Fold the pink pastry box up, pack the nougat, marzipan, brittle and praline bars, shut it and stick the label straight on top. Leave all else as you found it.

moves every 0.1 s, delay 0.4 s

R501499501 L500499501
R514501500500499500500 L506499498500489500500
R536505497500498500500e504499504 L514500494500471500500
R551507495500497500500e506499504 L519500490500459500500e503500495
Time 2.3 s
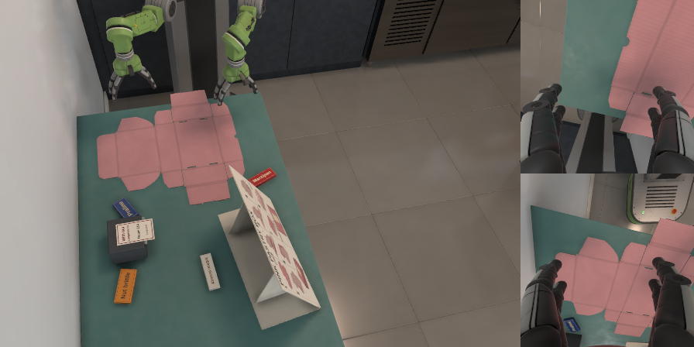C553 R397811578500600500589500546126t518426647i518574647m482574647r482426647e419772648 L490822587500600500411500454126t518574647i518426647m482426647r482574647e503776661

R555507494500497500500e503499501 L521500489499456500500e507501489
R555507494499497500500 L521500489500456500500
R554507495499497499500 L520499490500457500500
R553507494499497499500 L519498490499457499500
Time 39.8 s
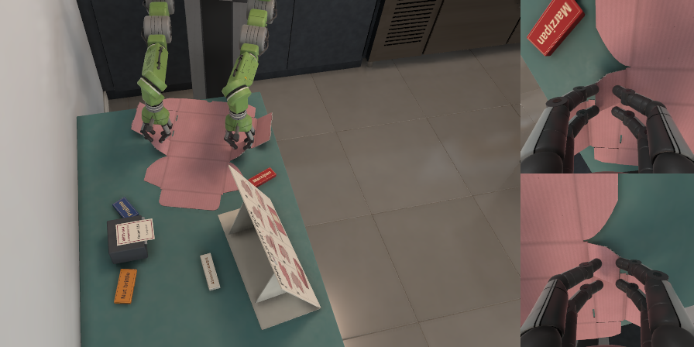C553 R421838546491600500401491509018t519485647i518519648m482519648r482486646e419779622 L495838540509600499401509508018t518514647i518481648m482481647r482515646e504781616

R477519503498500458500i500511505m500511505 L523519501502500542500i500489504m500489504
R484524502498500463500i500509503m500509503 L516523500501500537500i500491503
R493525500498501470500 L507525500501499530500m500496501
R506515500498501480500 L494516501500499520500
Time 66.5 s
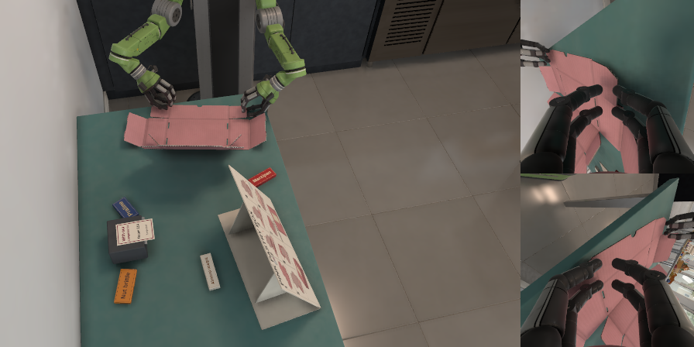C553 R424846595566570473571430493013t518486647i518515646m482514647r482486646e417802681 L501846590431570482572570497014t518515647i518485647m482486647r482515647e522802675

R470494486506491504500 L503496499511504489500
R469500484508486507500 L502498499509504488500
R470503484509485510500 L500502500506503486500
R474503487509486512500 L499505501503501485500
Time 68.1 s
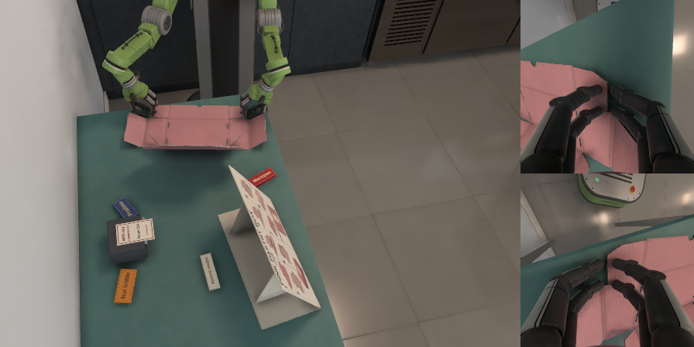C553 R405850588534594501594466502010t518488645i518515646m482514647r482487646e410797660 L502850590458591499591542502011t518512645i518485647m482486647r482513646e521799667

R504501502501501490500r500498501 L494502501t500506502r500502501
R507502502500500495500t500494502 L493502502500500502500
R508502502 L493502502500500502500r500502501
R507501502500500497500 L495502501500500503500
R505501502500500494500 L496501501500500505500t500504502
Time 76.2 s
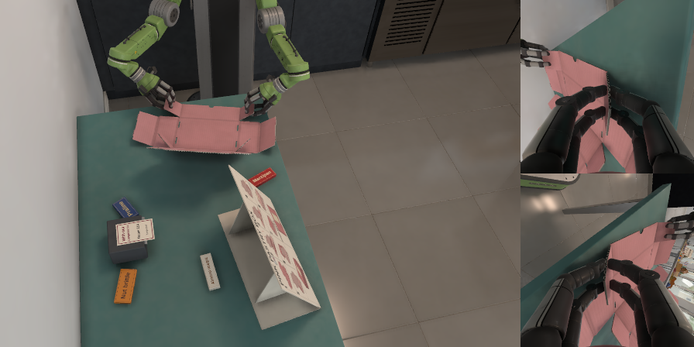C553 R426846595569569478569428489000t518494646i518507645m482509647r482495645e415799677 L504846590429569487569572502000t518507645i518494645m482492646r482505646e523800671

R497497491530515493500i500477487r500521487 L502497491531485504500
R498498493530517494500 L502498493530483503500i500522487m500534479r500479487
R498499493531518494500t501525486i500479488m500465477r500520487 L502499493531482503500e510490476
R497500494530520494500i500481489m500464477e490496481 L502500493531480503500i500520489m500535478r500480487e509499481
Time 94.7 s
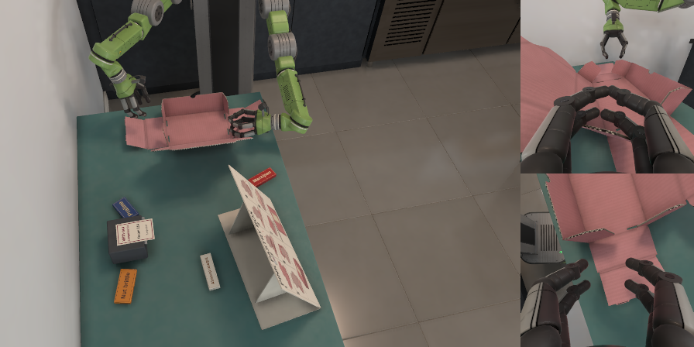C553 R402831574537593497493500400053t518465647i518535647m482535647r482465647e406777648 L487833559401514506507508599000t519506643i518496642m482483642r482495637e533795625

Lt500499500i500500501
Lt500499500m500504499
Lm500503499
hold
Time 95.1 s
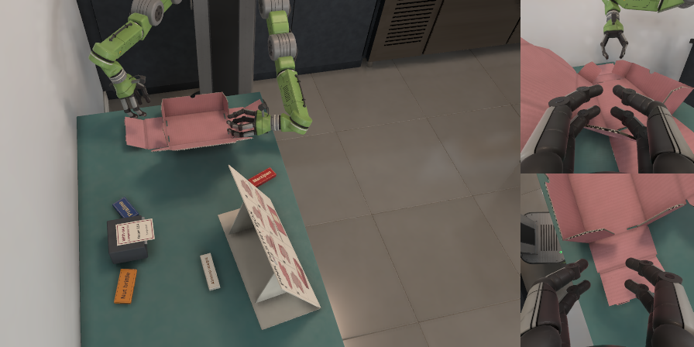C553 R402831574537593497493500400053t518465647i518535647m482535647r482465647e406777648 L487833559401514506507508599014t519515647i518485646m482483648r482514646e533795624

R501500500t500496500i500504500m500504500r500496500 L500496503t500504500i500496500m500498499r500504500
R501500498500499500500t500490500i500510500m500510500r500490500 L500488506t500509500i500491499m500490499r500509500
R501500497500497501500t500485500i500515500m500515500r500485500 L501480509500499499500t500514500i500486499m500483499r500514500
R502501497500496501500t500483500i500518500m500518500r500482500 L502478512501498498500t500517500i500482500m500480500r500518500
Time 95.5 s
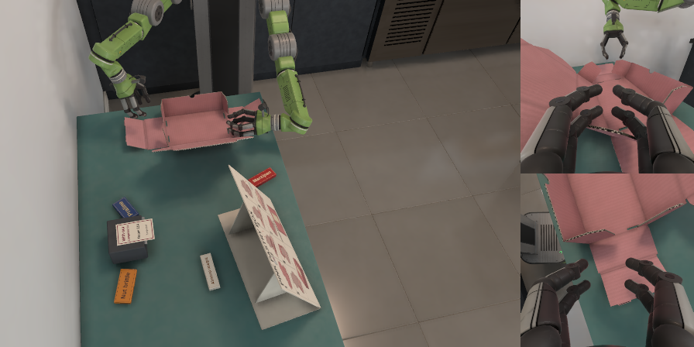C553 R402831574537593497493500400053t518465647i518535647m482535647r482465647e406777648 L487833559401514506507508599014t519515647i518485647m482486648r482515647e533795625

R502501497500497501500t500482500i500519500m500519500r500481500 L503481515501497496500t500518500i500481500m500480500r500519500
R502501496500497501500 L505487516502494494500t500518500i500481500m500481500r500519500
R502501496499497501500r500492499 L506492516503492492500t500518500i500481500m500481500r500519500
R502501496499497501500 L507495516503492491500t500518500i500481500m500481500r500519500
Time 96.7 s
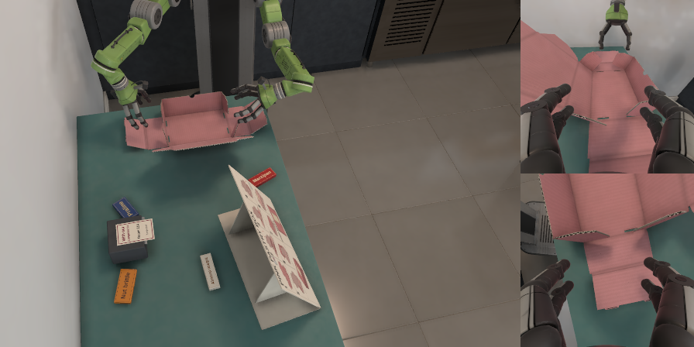C553 R404833569535594502504500400107t518438647i518561647m482561647r482438646e406776641 L493823572409539487486501599107t519562647i518439647m482439647r482561647e528804655

R501500495 L506502508504499487500
R502501496499497500500 L506503507504500487500
R502501496499496501500 L506503506503500487500
R502501496500497501500 L506502506503500487500
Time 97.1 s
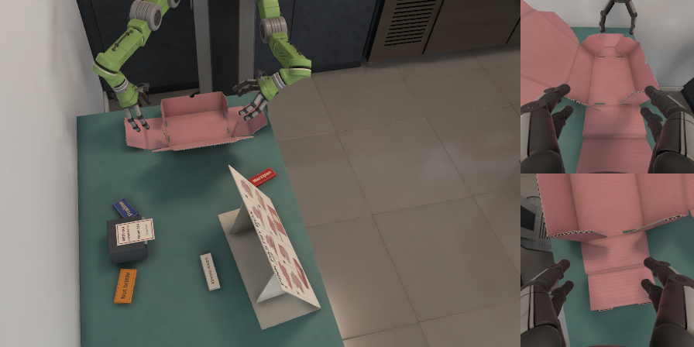C553 R405834566533594503509500400107t518438647i518561647m482561647r482438646e406776639 L496823577419556482478501598108t519562647i518438647m482438647r482562647e526803661

R502500496500497501500 L505503507504500487500
R502501496499497501500 L505503506504500487500
R502501496499497501500 L506503506503501487500e497498497
R501500496500497501500 L506503506503501487500e497498498
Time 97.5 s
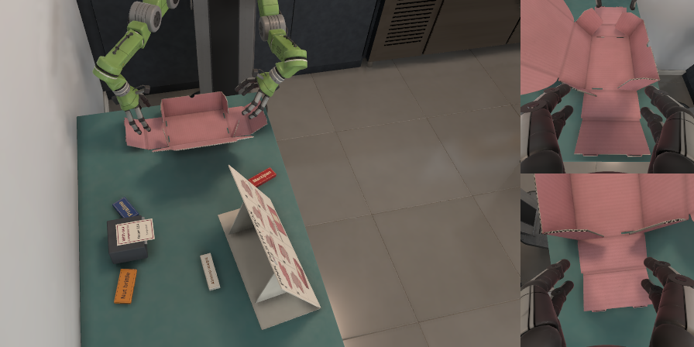C553 R405835564532595505515500401107t518438647i518561647m482561647r482438646e406775636 L500825579432571484478501597108t519562647i518438647m482438647r482562647e524802662

R501500497500497501500 L505502505503500489500e497497498
L502500503502500494500e498498498
L501500502
hold
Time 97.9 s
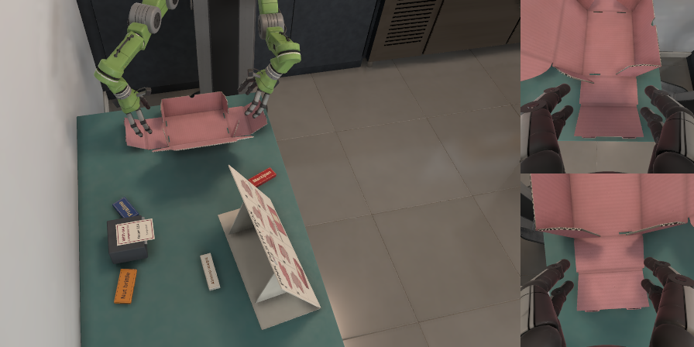C553 R406836562531595506519500402107t518438647i518561647m482561647r482438646e406775633 L502827582447584488478500598108t519562647i518438647m482438647r482562647e523800662

hold
R505514502500500498500 L492518500501500496500
R509527503501499497500 L484537499502499492500
R508528502 L482542498502499492500
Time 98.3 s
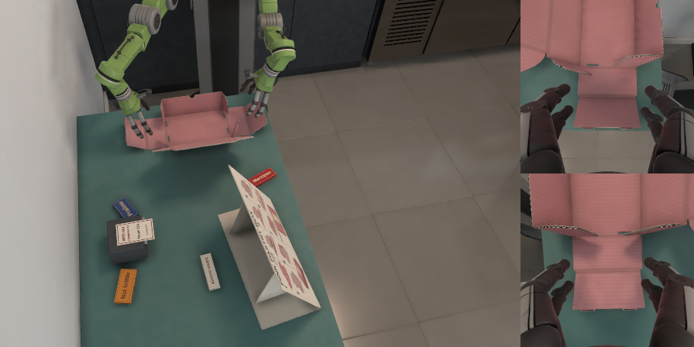C553 R406836561530595507522500402107t518438647i518561647m482561647r482438646e406775631 L504828583456589490478500598108t519562647i518438647m482438647r482562647e522799661

R505521501500500499500 L486537498501499493500
R504516502499500499500 L491529500
R503513502 L495520501
R502507502 L498511501
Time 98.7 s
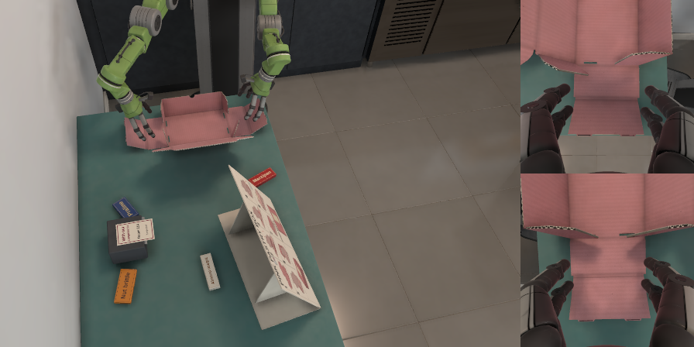C553 R408842561532594508522501403107t518438647i518561647m482561647r482438646e407777631 L501836583461592491478500597108t519562647i518438647m482438647r482562647e521802662

Rr500502501 L500507500500501500500r500499500
R504506504500504499500e502509506 L503507493500504500500
R507506507500507499500e504511513 L508507485500507500500
R510506509501509499500e505511516 L510507481500509500500r500497501
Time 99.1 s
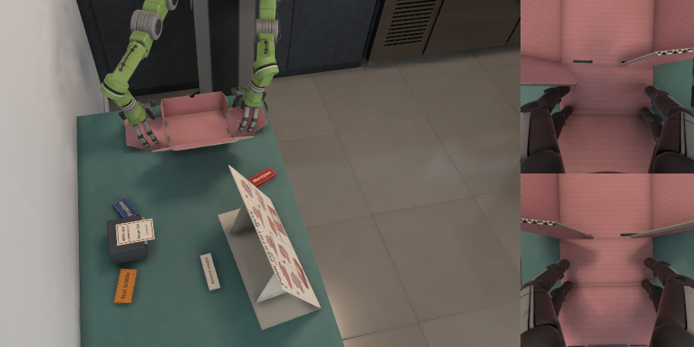C553 R409849561533594507523500403107t518438647i518561647m482561647r482437646e407780631 L497848582467594492477500597108t519562647i518438647m482438647r482563647e519807662

R512506510500509499500 L510507480501510501500
R512506510500509499500r500503502 L511506481501510501500r500494502
R511506510500509498500 L511506481501510501500r500493502
R510506510500509498500m500498501 L511506481501510501500r500492502
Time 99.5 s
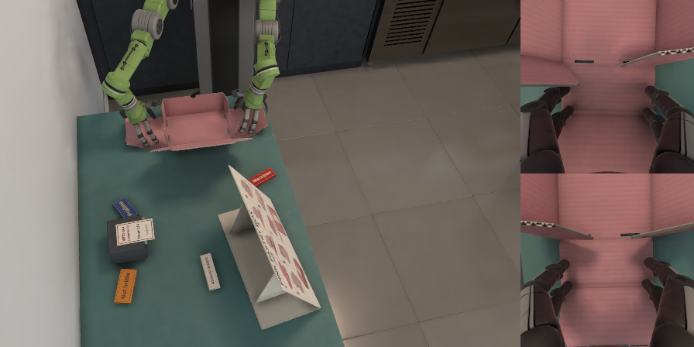C553 R410849562533594506518500402107t518438647i518561647m482562646r482437646e408782633 L498849579467594493481501598108t519562647i518438647m482440646r482565646e519806658

R509506509500509499500m500498501r500504502 L511506481501509500500r500491502
R509506509500510499500m500497501r500505502 L511506481500509500500
R509507509500509498500 L511506483500509501500m500501501r500490502
R506507507500506498500 L508506490501506500500r500490502
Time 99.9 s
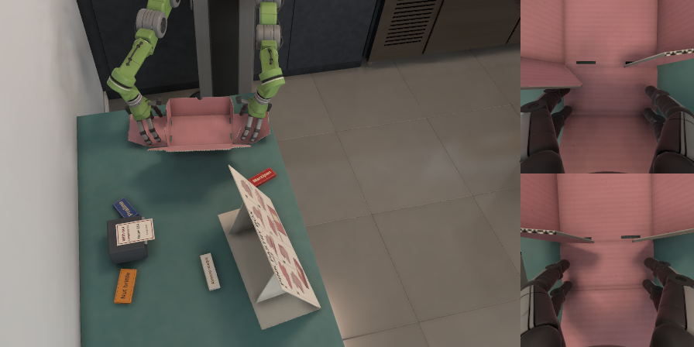C553 R414849565533594502505500400107t518438647i518561647m482563646r482436646e410785639 L502849569466594498495501600109t519562647i518438647m482437646r482566646e521803646

R503507504 L505506497m500502501r500489502
Rm500496501r500505501 L503506501500501500500
Lm500502501r500489503
hold
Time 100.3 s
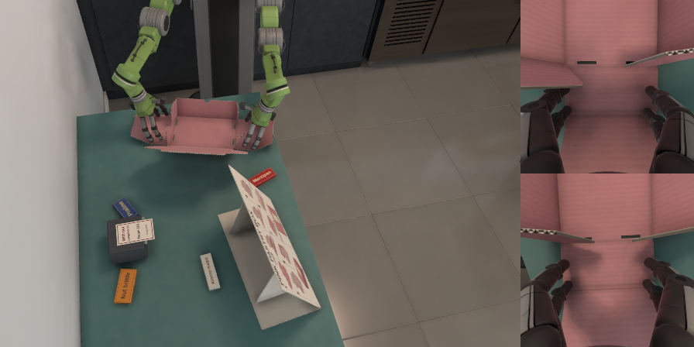C553 R417849568533594497492500400107t518438647i518561647m482564647r482437647e412787645 L506849561466594502508501600109t519562647i518438647m482437646r482565646e522799636

Rm500495501r500505501 L502505502500500501500r500489503
L502500506501499506500m500503501
Rr500506501 L502495509501497511500r500488502
Rm500495500 L493496507500497513500r500492501
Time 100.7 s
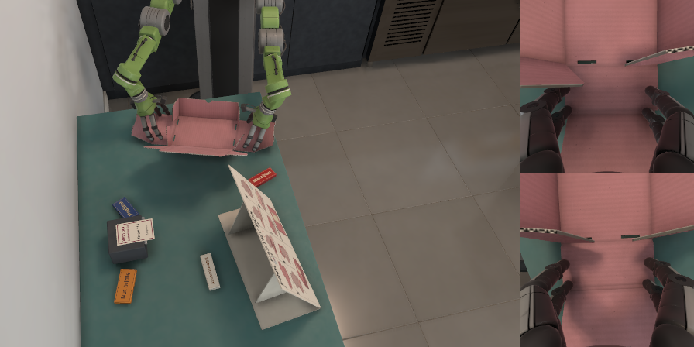C553 R418849568534594497490500400107t518438647i518561647m482563647r482437647e412787645 L506849560467594503510501600109t519562647i518438647m482437647r482564646e523798634

L484500504499499511500m500500499r500502500
R501506503500500499500r500507502 L478502502500500506500r500508499
R501506503r500507502 L476502502r500509498
Rm500494502 L476502502500500497500m500499500r500507498
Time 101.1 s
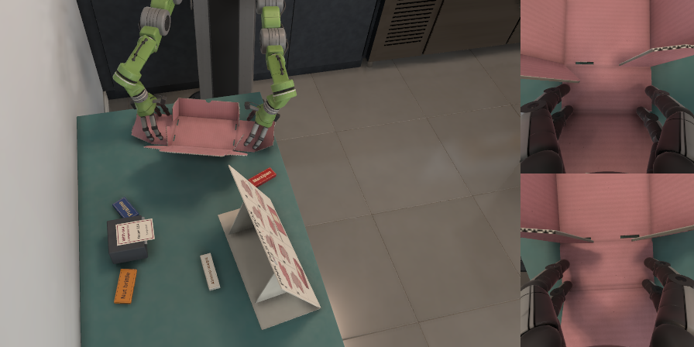C553 R418849568533594497490500401107t518438647i518561647m482563646r482436646e412787646 L507847562457590503507500600109t519562647i518438647m482439647r482554648e524798636

Rr500508502 L476501501499500493500m500499500r500505498
L476501501499500492500r500502500
Rr500508502 L475501502499500492500r500499500
L476501502500500492500t500500499
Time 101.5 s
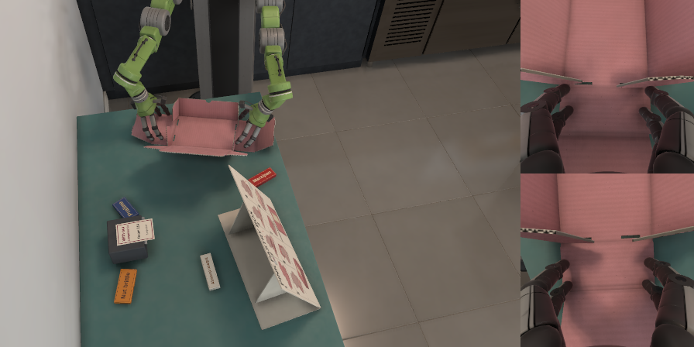C553 R418849568533594497490500400107t518438647i518561647m482562646r482437646e412787646 L498848563451587503506500600109t518562647i518438647m482439646r482561647e523799637

Rm500494502r500509502 L478500501500500494500
L486500500500500497500t500501499
L497500500i500500499
Rm500493502 L512500500500500504500
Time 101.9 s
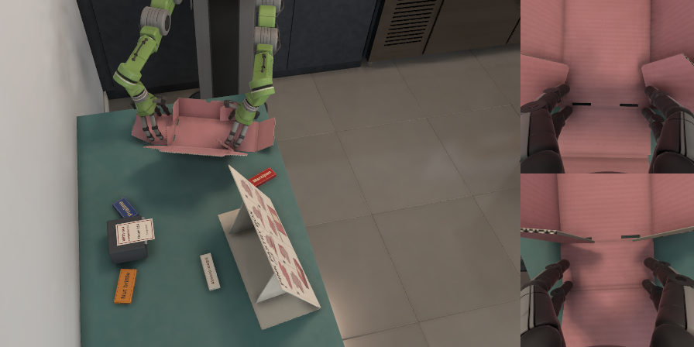C553 R418849568533594497490500400107t518438647i518561647m482563646r482437646e412787646 L488848564462592502507500600108t518561647i518438647m482438646r482563646e517799639

L524499500500500508500
L530499499500500510500
Rr500510503 L530499499500500510500t500502500i500498500
L529497499501500512500
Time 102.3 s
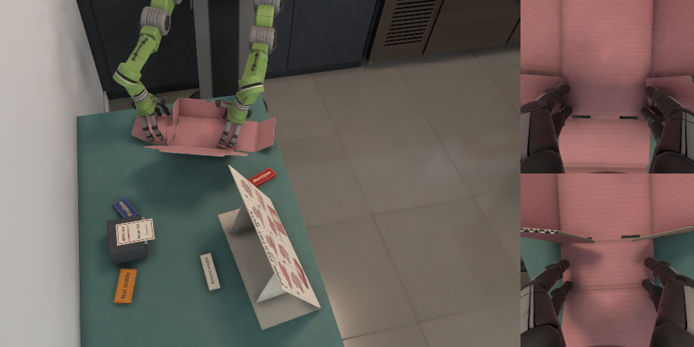C553 R418849568533594497490500400107t518438647i518561647m482563647r482437646e412787646 L484848564465594502507500600106t518561646i518439647m482438646r482562646e514799638

Rm500493501 L528493499501500515500
L524482500501500522500t500499500
L517470500501500529500i500501500
Rr500511502 L506464500501500532500
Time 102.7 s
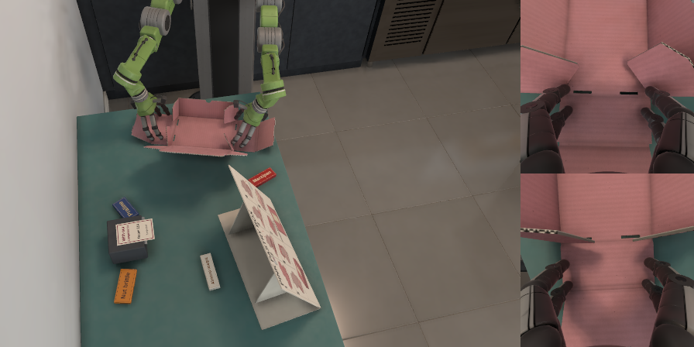C553 R418849568533594496490500400107t518438647i518561647m482562647r482437646e412787646 L496848563452587503507500600108t518562646i518438646m482438646r482562646e521799638

L496464499502500533500
L487468495504500533500
L479475488507499531500
Rm500493501 L468488479509499523500
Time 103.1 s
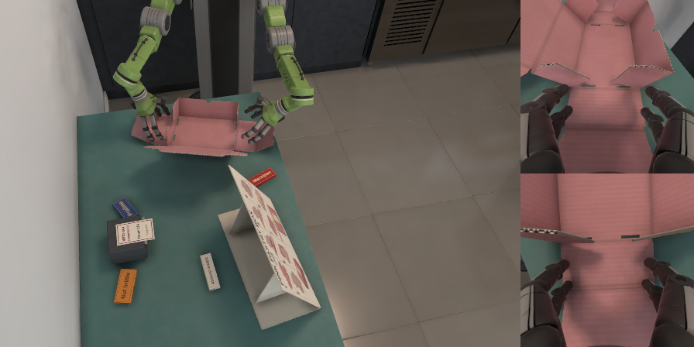C553 R418849568533594497490500400107t518438647i518561647m482562647r482437647e412787646 L504837562424565505506500600109t518562646i518438646m482438646r482562646e531795635

Rr500511502 L464499474509499515500
L475502482506499507500
L490501494
Rr500512502
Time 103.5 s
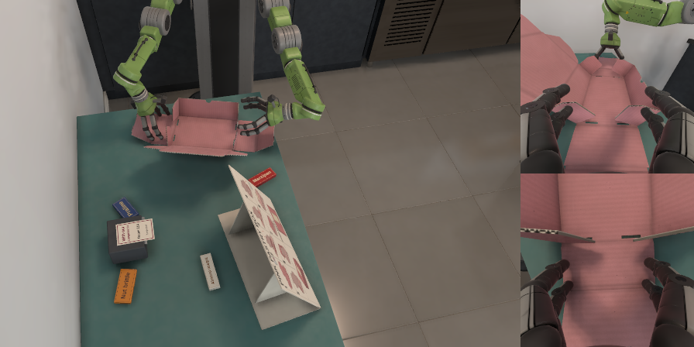C553 R418849568533594497490500400107t518438647i518561647m482562647r482438647e412787646 L497824559403524508506494600108t518562646i518438646m482438646r482562646e536789627

hold
Rr500512502
Rm500494502
Rr500512502 L498500500
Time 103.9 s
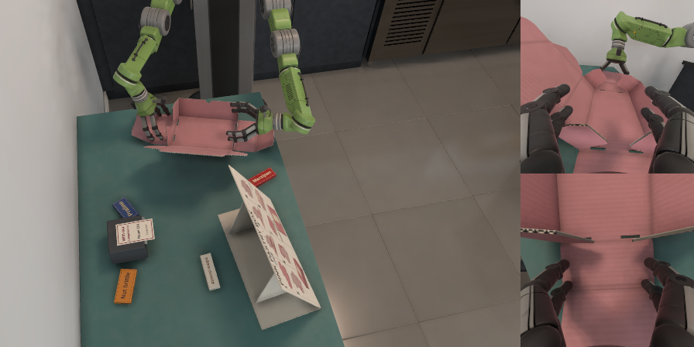C553 R418849568533594497490500400107t518438647i518561647m482561646r482437646e412787646 L489824553401514509507488599108t518562646i518438646m482438646r482562646e534785617

L498501499
hold
hold
hold
L498508499t500497500i500504500m500503500r500496500
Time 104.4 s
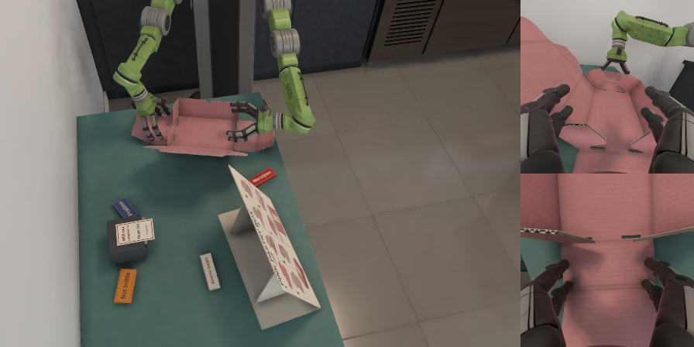C553 R418849568533594497490500400107t518438647i518561647m482562647r482438646e412787646 L488824553401514508506488599108t518562646i518438646m482438646r482562646e534785617

L497515499t500492500i500510500m500509500r500491500
L497512500501500500500t500488500i500513500m500513500r500487500
L498504502502500500500i500513500m500500501r500487500e499503502
L499501509504500499500t500493500i500513500r500487500e497513512
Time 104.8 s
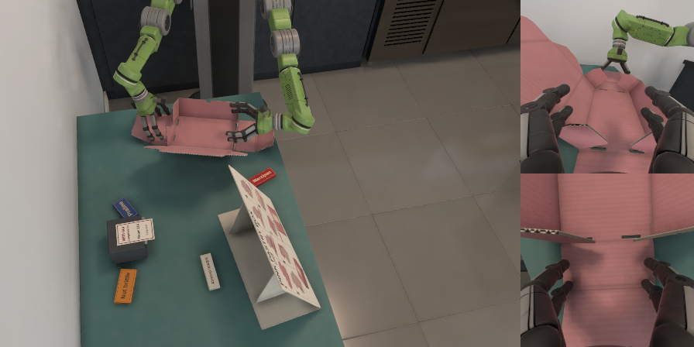C553 R418849568533594497490500400107t518438647i518561647m482562647r482438646e412787646 L488825553401514508507488599108t518562646i518438646m482438646r482562646e534785616

Rm500495501 L499500515506500499500t500496500i500513500r500487500
L499501520t500495500i500513500m500501500r500487500
L499504523t500494500i500512500m500501500r500488500
L499507524t500492500i500512500r500488500
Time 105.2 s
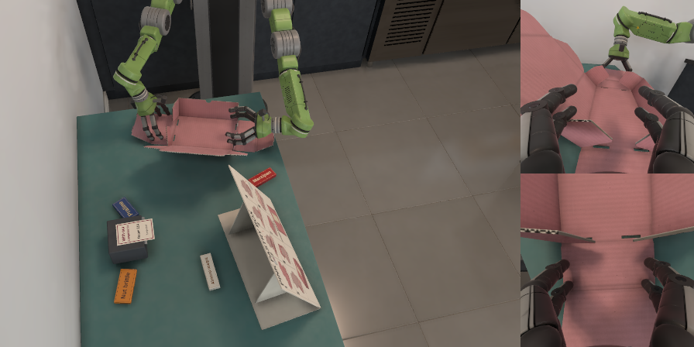C553 R418849568533594497490500400107t518438647i518561647m482562647r482438646e412787646 L488828552401514508506488599085t518551646i518450646m482444646r482550646e534784614

L499510522502501501500t500493500i500511500m500499500r500488500
Rr500512503 L499512515498501501500t500492500i500511500r500488500
L498513506493501502500t500489500i500511500r500489500
Rr500511503 L498513502490501502500t500489500i500510500r500490500
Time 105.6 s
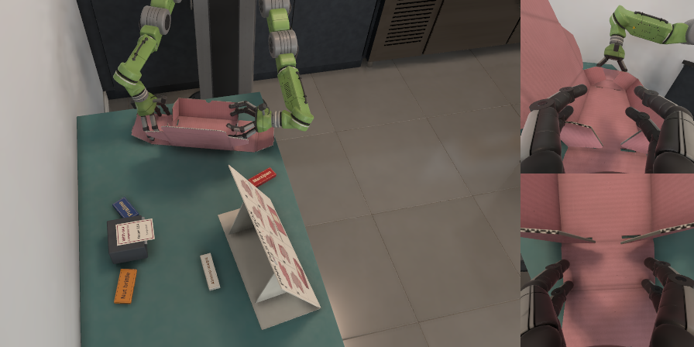C553 R418849568533594497490500400107t518438647i518561647m482562647r482438646e412787646 L488827559401515508506486599064t518545646i518465646m482439646r482535646e533792624

L498514503489501501500t500489500i500504500r500497500
Rr500511502 L498513504493501500500t500489500i500504500r500501501
L498512504498501500500t500489501
L497510505500500501500t500499500i500503500m500505501r500506503
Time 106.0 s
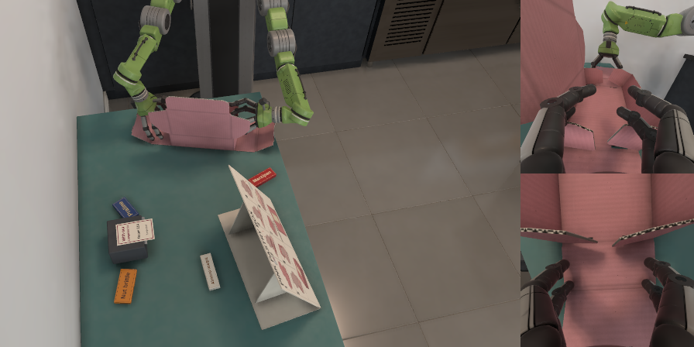C553 R418849569533594497490500400107t518438647i518561647m482562647r482439647e412787645 L488829564401515507506494600042t518535646i518478646m482442647r482520646e532796630

Rm500496501 L497509504t500493497i500514495m500519501r500498499
Lt500486493i500525489m500534499r500488494
L498509503t500479491i500530484m500541496r500482489
L498508501t500483493i500520488m500532495
